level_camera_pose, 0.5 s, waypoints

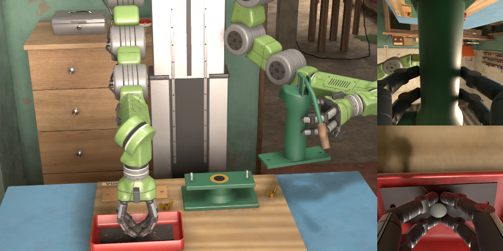R -133 829 1254, -2 100 0, 100 2 7, 2, tips 19 -10 145, 18 8 145, -18 9 145, -18 -8 145. L 281 628 1449, -93 10 -36, 37 1 -93, 51, tips 19 32 146, 18 -34 146, -18 -34 146, -18 33 146. Base. Camera 864, 0 40 91, 100 1 0
R467707563498600500600502507002t500500500i500500500m500500500r500500500 L570657612407510464537501407051t500500500i500500500m500500500r500500500 B500500500

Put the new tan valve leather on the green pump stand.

R467704563498600499600502507014t500495501i500506501m500507502r500492501 L570656612407510464537501407036t499472490i500541483m500541483r500459484
